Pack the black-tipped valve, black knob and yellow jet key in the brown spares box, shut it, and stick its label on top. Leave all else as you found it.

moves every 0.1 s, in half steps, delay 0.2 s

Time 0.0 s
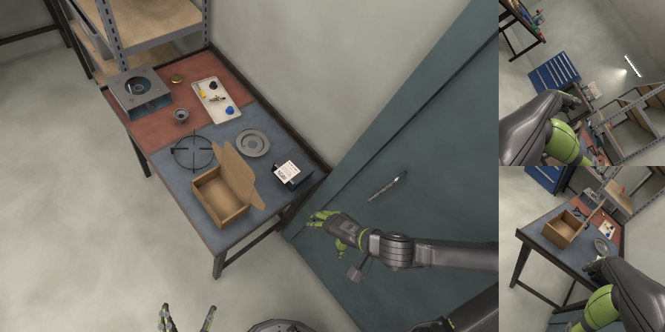C560 R578695302500600500436500577096t515488623i521606624m504606625r487607622l472604602e668627271 L488704256501482598600504499096t515512623i521394624m504394625r487393622l472396602e524760151

hold
Lm500502500
Li498500500m500519499r500511501l500502501
Li496500500m500544485r500542494l502524507
Li495500500m502555462r502563467l506554496
Lm502540457r503550448l507560468
Li498500500m502517470l505538455
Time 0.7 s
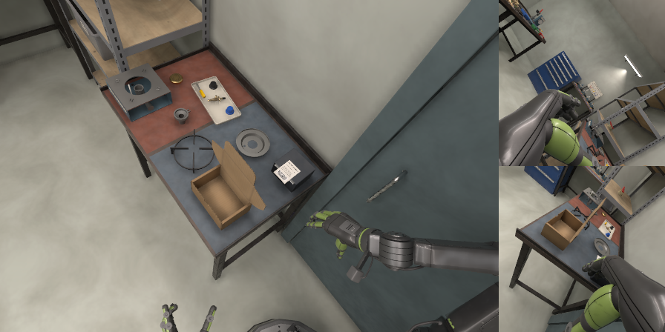C560 R578695302500600500436500577096t515488623i521606624m504606625r487607622l472604602e668627271 L488704256501482598600504499085t515512623i518395624m504429617r487424620l473412608e524760151

Ll501511465
Lm500501494l500500486
R498498501 Lm500500495r500500498l500498495
R498494501 L500494500r500499496l501499497
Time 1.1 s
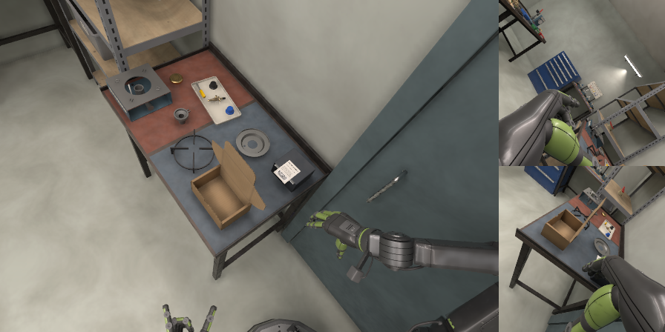C560 R578695302500600500436500577096t515488623i521606624m504606625r487607622l472604602e668627271 L488704256501482598600504499071t515512623i515395624m506457579r490461571l478462564e524760151

R499484498e500484500 L498484501r500499496e500484500
R499468498e500466500 L498468499r500500498l500500499e501466498
R498456501e500456500 L498456499r500500499e500456500
R498448501e501458498 L500448500e493456504
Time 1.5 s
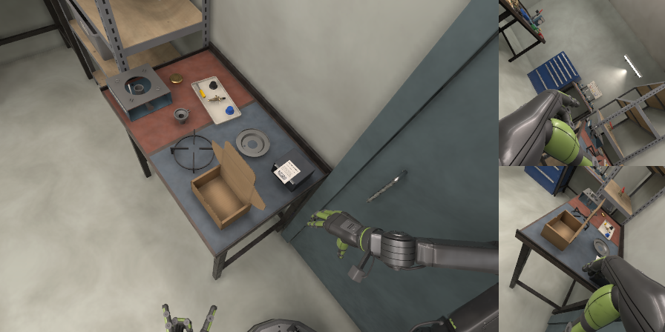C560 R578693302500600500436500577096t515488623i521606624m504606625r487607622l472604602e668626271 L488701256501482598600504499071t515512623i515394624m506457574r490460567l479461560e524759151

R500448500e501460498 L500450500e493458506
R500456500e502460499 L499456498e498460501
R499458498e500460500 L498458499e500460500
R499460498e500460500 L498460501e502460499
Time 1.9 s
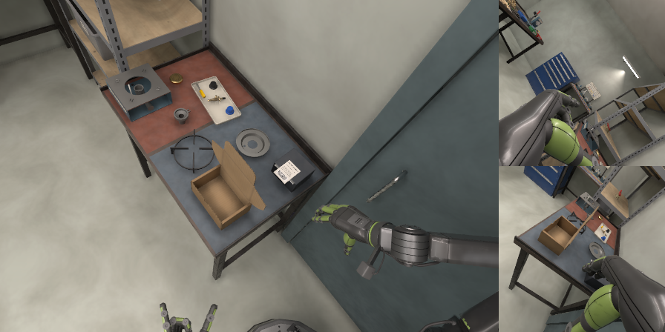C560 R578682302500600500436500577096t515488623i521606624m504606625r487607622l472604602e668617270 L488690256501483598600504499071t515512623i515394624m506457574r490460566l479461560e523750152

R498458499e500460500 L500460500e500460500
R498460499e498460501 L499460498e500460500
R500460500e500460500 L499460498e502460499
R500468500e499460502 L499468498e509460494
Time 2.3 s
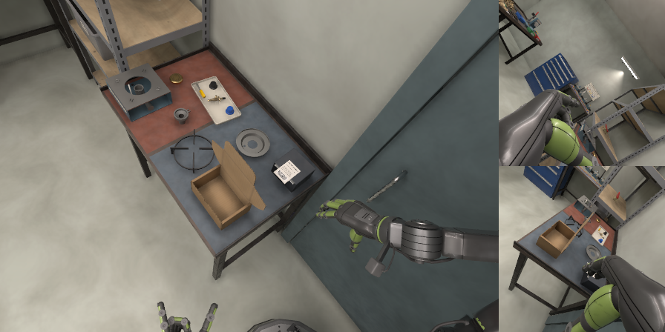C560 R578673302500600500436500577096t515488623i521606624m504606625r487607622l472604602e668608271 L488681256501483598600504499071t515512623i515394624m506457574r490460566l479461560e523741152

R499482498e497470503 L500482500e511472493
hold
hold
hold
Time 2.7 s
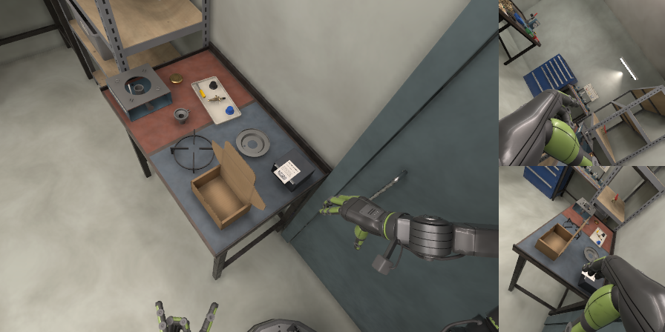C560 R578668302500600500436500577096t515488623i521606624m504606625r487607622l472604602e668600271 L488676256501483598600504499071t515512623i515394624m506457574r490460566l479461560e524733151

hold
L499498498
B500501499
B501504496
B503508492
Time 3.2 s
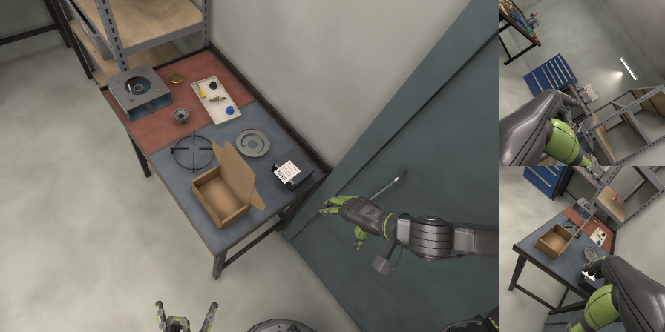C560 R578668302500600500436500577096t515488623i521606624m504606625r487607622l472604602e668600271 L488676256501483598600504499071t515512623i515394624m506457574r490460566l479461560e524733151

B505512488
B506516485
B508521481
B509524478
